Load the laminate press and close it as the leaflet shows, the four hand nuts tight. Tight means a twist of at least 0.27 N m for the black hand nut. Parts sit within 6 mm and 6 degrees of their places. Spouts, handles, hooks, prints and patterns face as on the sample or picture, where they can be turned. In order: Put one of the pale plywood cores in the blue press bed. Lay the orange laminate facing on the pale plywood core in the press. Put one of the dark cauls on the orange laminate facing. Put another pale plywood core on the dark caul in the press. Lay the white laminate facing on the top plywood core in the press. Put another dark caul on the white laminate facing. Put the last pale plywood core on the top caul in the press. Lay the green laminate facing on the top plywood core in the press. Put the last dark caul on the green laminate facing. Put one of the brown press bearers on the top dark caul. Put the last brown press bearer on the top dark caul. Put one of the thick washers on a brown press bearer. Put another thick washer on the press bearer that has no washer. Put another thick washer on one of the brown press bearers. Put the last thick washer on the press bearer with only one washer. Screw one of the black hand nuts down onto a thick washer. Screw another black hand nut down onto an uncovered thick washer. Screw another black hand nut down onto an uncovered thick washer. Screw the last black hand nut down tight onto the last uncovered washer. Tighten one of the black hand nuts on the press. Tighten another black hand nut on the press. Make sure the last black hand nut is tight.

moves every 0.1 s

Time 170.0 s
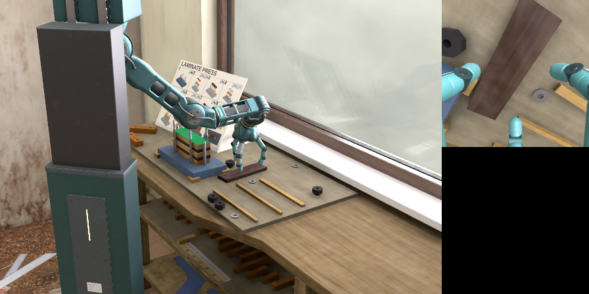C522 R522713748500600500559500420092t500445653i547527653m453527653e473651705

hold
R499500501500499500500
hold
hold
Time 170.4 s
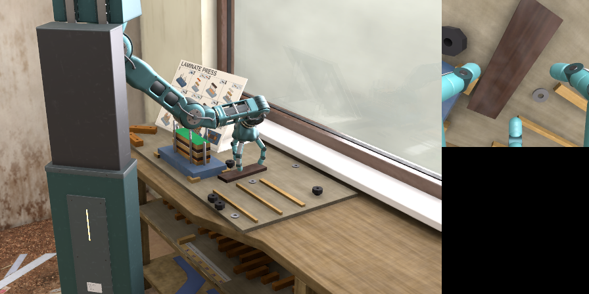C522 R522713748500600500560500420092t500445653i547527653m453527653e473651705

hold
R500510499
R500520500
R500520500
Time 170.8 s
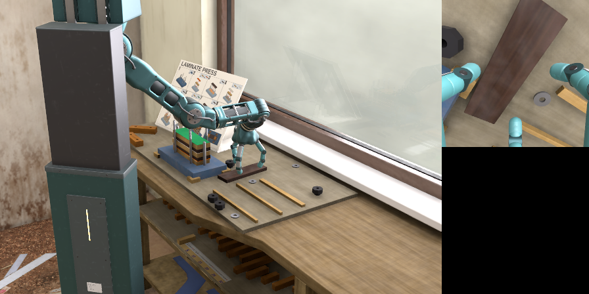C522 R521717748500600500560500420092t500445653i547527653m453527653e473650705

R500514501
R500511500
R500510500
R500506500
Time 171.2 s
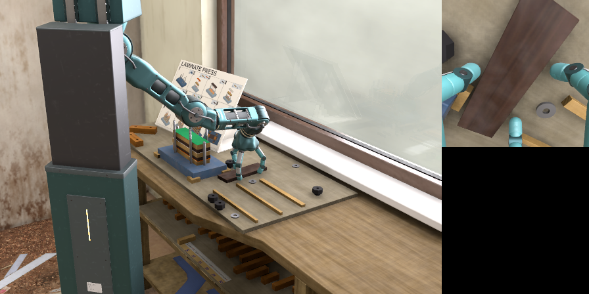C522 R521723748500600500560500420092t500445653i547527653m453527653e474649706

hold
hold
Rt500503500i498499500m502499500
Rt500508500i493496500m507496500
Rt500512500i490494500m510494500
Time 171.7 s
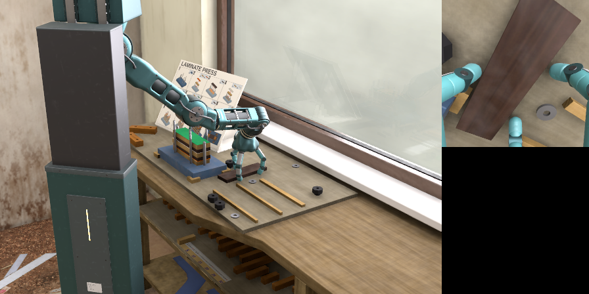C522 R521723748500600500560500420088t500448653i545526653m455526653e474649706

Rt500508500i490494500m510494500
Rt500497500i490494500m511494500
Ri501501500m511494500
Rm511493500
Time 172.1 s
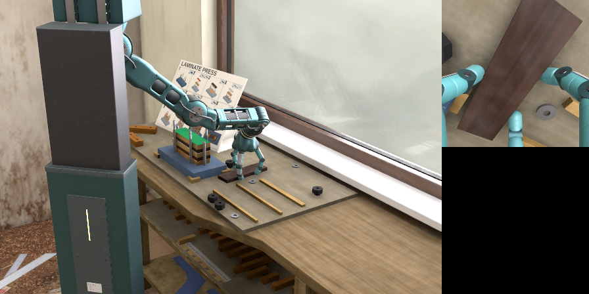C522 R521723748500600500560500420072t500449653i536521653m465520653e474649706

Rm512493499
Rt500506499i492495498m503498498
Rt500512499i485491497m506496497
Rt500517498i481489496m508494496
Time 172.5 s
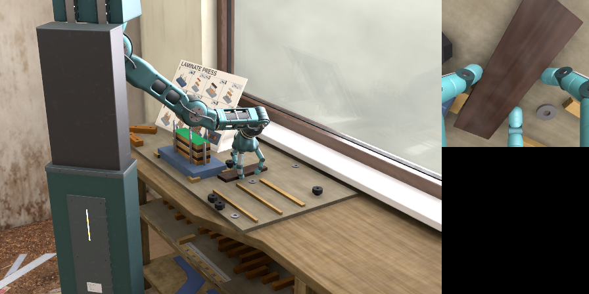C522 R521723748500600500560500420067t500449652i534520652m470517653e474649706

Rt500514498i488493497m510493496
Rt500513498i491494498m509493496
Ri493495498m508493496
R500500500i493495498m508493497
Ri494494498m507493497
R500495500i494494498m506492497e501495500
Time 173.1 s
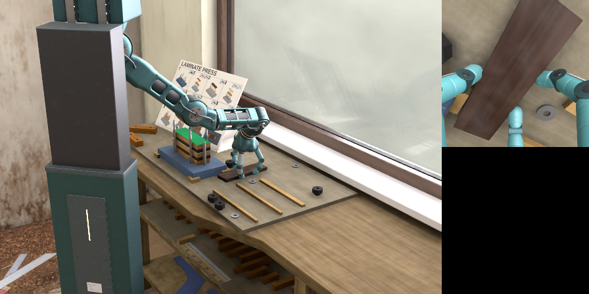C522 R521723748500600500560500420063t500449652i530518651m472516651e474649706

R500487500i494494498m506492497e500487500
R500479500i495493498m505492497e500481499
R500473500i495493498m505491498e499480499
R499473500i495492498m505491498e499481499
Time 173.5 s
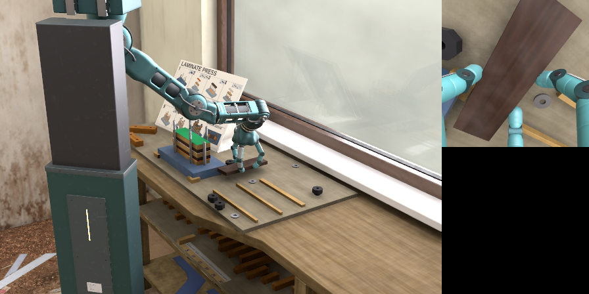C522 R522715748500600500560500420063t500449652i530518651m472516651e474642706

R499477500i495492498m504490498e499480499
R499479500i496492498m504490497e500479500
R500479500i496492498m504490497e501478500
R500483500i496492498m504490497e502477500
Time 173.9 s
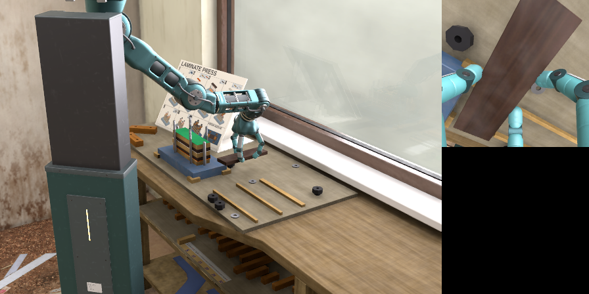C522 R521706748500600500560500420063t500449652i530518651m472516651e474634706

R500491500i496492498m503490498e503482500
Ri497491498m503490498
Ri497491498m503490498
Ri497491498m503490498
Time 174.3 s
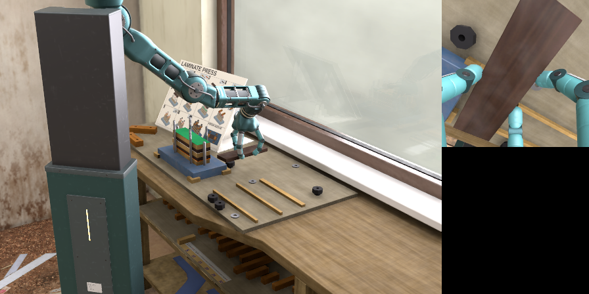C522 R521704748500600500560500420063t500449652i530518651m472516651e475629706

Ri497491498m503490498
R500498499i498490498m503490498
R500492497501502500500i498490498m503490498
R499483493501504500500i498490498m503490498
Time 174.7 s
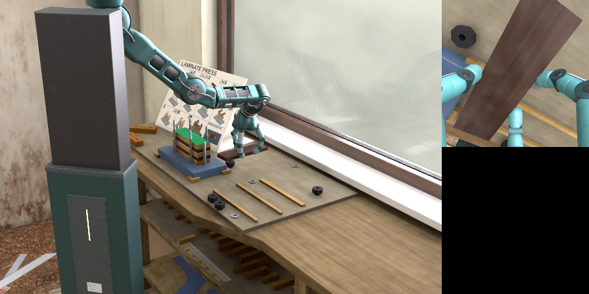C522 R522701747500600501559500419063t500449652i531518651m472516651e474630705

R498475481500510500500i498490498m503490498
R497471467500517500500i498490498m503490498
R495473458500522501500i498490498m503490498
R495476454500524501500i498490498m503490498
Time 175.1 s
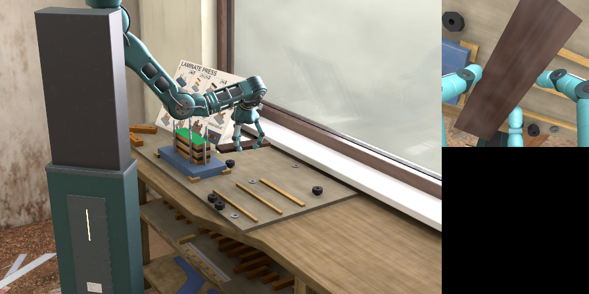C522 R520690733500600501536501407063t500449652i530518651m472516651e466640696

R495480452500525500500i498490498m503490498
R496483451499526500500i498490498m503490498
R496485451499526500500i498490498m503490498
R496486451500526500500i498490498m503490498
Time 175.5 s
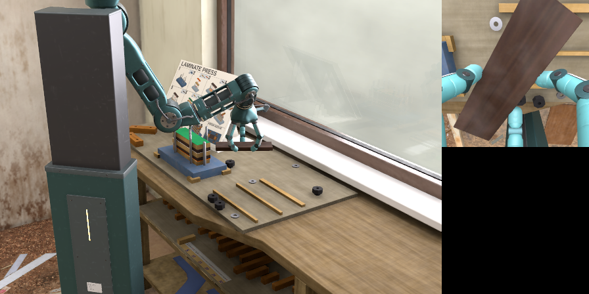C522 R518683712500600501498501400063t500449652i531518651m472516651e457646686

R495488450500526500500i498490499m503490498
R495489450499527500500i498491499m503490498
R495489450499527501500i498491499m503490498
R495490450500527501500i498490498m503491498
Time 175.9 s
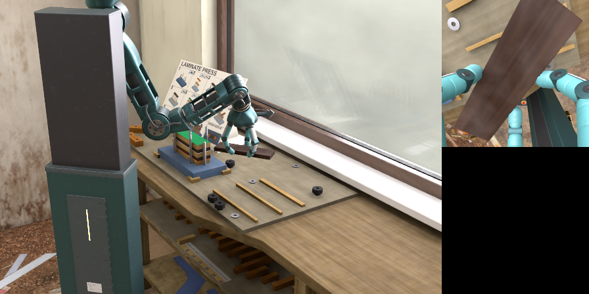C522 R516678691500600501460501409063t500449652i531518651m472516651e450650678

R495491450499526500500i498490498m503491498
R496491449499526500500i498490498m503491498
R496491450499527500500i498490498m504490498
R495492450499527500500i498491499m504490498
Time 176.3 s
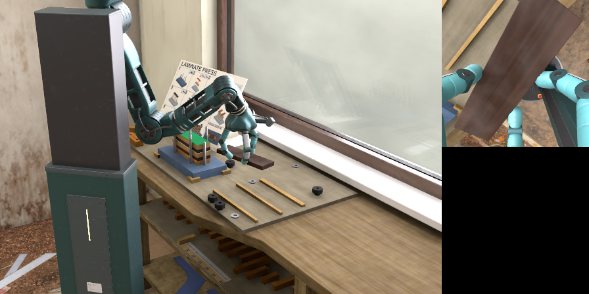C522 R514675669500600501427501431063t500449652i531518651m472516651e447651672

R495492449499527500500i498491499m504491498
R495492449500527500500i498491499m504491498
R496492449500527500500i498490498m504491498
R495493449499527501500i498490498m504491498
